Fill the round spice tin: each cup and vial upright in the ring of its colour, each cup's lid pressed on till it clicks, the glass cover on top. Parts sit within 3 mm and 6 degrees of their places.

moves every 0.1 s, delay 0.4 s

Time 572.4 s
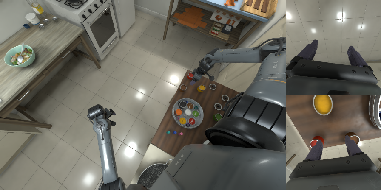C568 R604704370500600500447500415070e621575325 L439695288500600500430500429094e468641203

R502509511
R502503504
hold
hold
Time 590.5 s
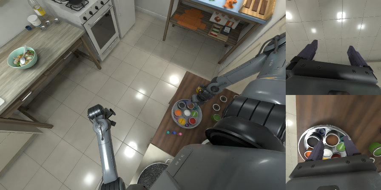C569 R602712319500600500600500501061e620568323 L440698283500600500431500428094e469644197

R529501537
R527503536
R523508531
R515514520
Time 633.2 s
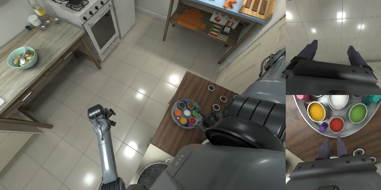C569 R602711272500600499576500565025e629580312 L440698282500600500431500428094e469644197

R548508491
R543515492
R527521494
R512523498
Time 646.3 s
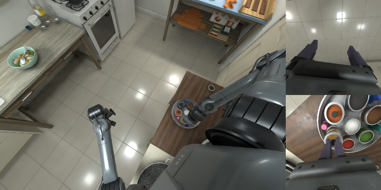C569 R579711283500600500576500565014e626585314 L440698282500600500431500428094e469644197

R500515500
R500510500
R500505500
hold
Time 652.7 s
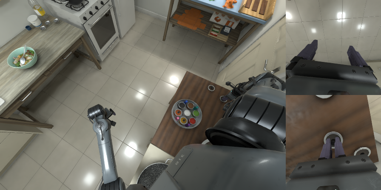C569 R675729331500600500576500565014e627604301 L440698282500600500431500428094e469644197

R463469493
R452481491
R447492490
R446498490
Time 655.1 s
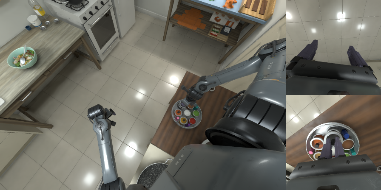C569 R580711315500600500576500565014e623578320 L440698282500600500431500428094e469644197

hold
hold
hold
R500502500
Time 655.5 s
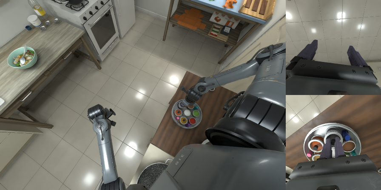C569 R580716315500600500576500565014e623584317 L440698282500600500431500428094e469644197

R501504500
R501504500
R500504500
R500508500
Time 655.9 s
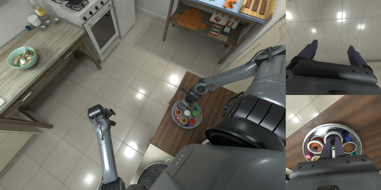C569 R581717315500600500576500565014e623584317 L440698282500600500431500428094e469644197

R500512499
R500511499
hold
hold
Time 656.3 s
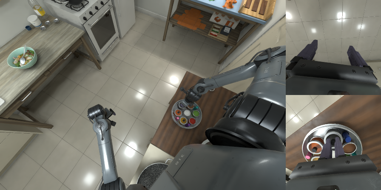C569 R581718315500600500576501565014e623585317 L440698283500600500431500428094e469644197

hold
R501503500
R501501500500500500512
R501500500
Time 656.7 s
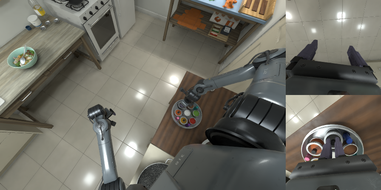C569 R580720315500600500576500565014e623587316 L440698283500600500431500428094e469644197

hold
hold
hold
R500500500
R500498500
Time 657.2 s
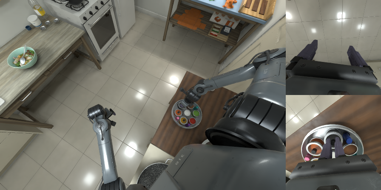C569 R580720315500600500576500565014e623587316 L440698282500600500431500428094e469644197

R501487500
R504476500500500500506
R521478498
R539486494
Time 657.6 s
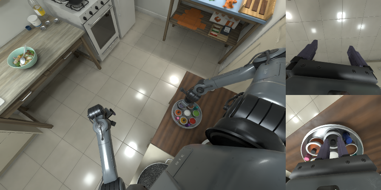C569 R581720315500600500576500565026e623586316 L440698282500600500431500428094e469644197

R551493492
R553498493500500500500
R554500493
R554500492
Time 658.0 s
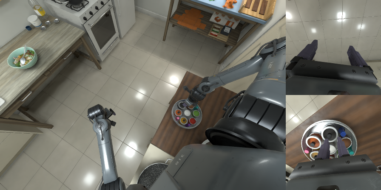C569 R587712314500600500576500565028e623577320 L440698283500600500431500428094e469644197

R554500492
R554500492
R554500492
R554500492
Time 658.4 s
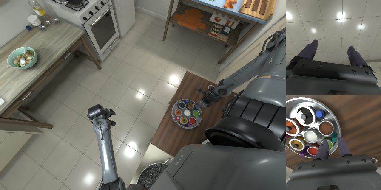C569 R610711311500600500576500565032e621567323 L440698282500600500431500428094e469644197

R554500492
R554500492
R554500492
R554500492
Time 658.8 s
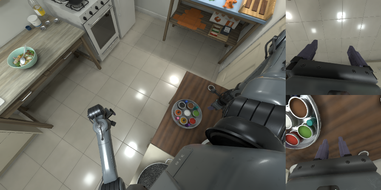C569 R634710307500600500576500565032e622567322 L440698282500600500431500428094e469644197

R554500492
R553502493
R549508493
R542516493
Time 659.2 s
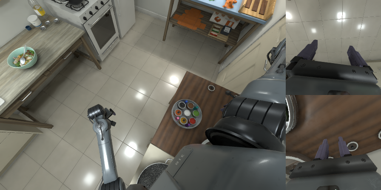C569 R658710304500600500576500565032e626572317 L440698282500600500431500428094e469644197

R527522495
R511524499
R502517501
R501506501
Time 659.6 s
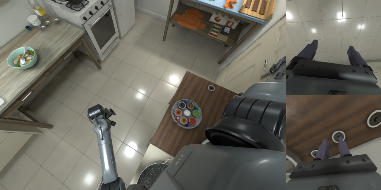C569 R680713300500600500576501565032e633581306 L440698282500600500431500428094e469644197

hold
hold
R500510501
R501519501
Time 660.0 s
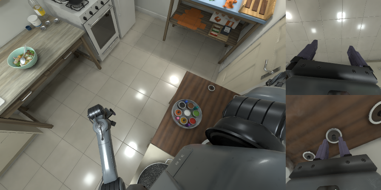C569 R685721299500600500576500565032e636593295 L440698282500600500431500428094e469644197

R500519499
R500514500500500500476
R500508501
R500503500
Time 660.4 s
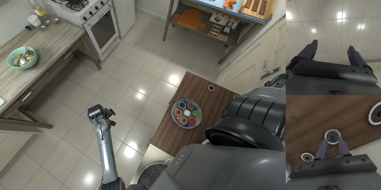C569 R686725300500600500576500565032e635597292 L440698282500600500431500428094e469644197

hold
hold
hold
hold
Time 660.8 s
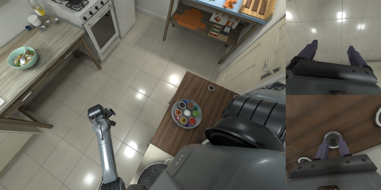C569 R686729300500600500576500565030e634602289 L440698282500600500431500428094e469644197

R500500500500500500494
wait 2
R500489500
R499476500
R493465501
R482462500
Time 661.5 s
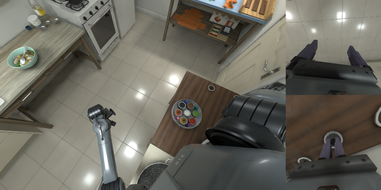C569 R686729300500600500576500565014e634602289 L440698282500600500431500428094e469644197

R468468500
R458478499
R452489499
R450497499
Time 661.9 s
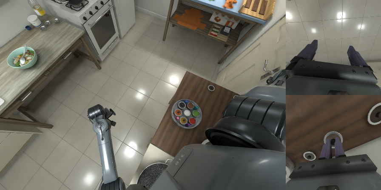C569 R682715300500600501576499565014e635586302 L440698282500600500431500428094e469644197

R449500499
R449500499
R449500500500500500500
R450500499
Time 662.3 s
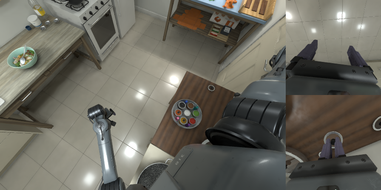C569 R662709300500600500576500565014e628574314 L440698282500600500431500428094e469644197

R449500499
R449501499
R450500500
R450500500
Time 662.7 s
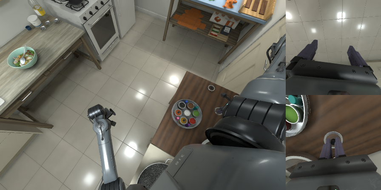C569 R640709299500600501576499565014e624568320 L440698282500600500431500428094e469644197

R449500500
R449501499
R451501499
R455502499
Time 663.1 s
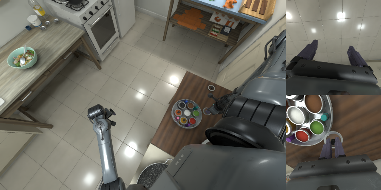C569 R620709299500600501576500565014e622567322 L440698282500600500431500428094e469644197

R464504499
R474505500
R486504500
hold
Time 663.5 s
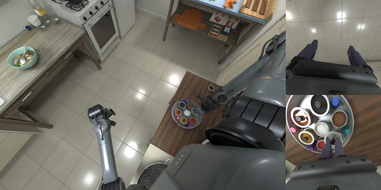C569 R596710299500600500576500565014e623571321 L440698282500600500431500428094e469644197

hold
hold
hold
hold
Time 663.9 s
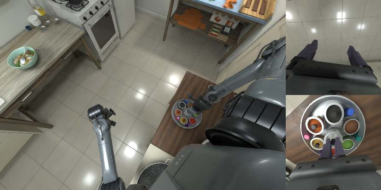C569 R589711299500600500576500565014e624575319 L440698282500600500431500428094e469644197

R500507499
R500514499
R500514499
R500510500
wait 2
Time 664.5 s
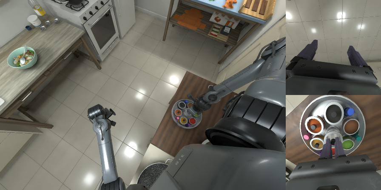C569 R589712299500600500576500565014e624576319 L440698283500600500431500428094e469644197

hold
R500502501
R500504501
R499504500
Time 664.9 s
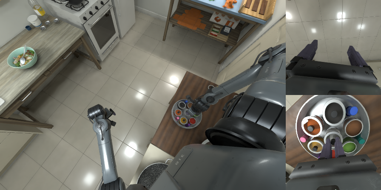C569 R589717298500600500576500565014e625581316 L440698282500600500431500428094e469644197

R500504500
R500506500
R500508500
R500506500
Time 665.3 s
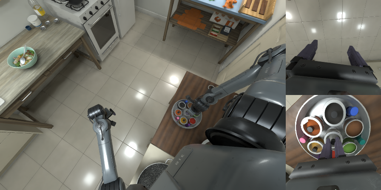C569 R589718299500600500576500565014e625582316 L440698282500600500431500428094e469644197

R500506500
hold
hold
R500503500
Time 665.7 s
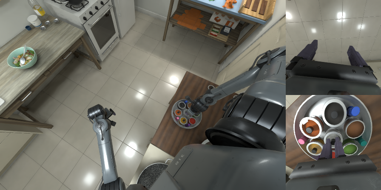C569 R589719299500600500576500565014e625584315 L440698283500600500431500428094e469644197

R500501500500500500511
R500500500
hold
hold
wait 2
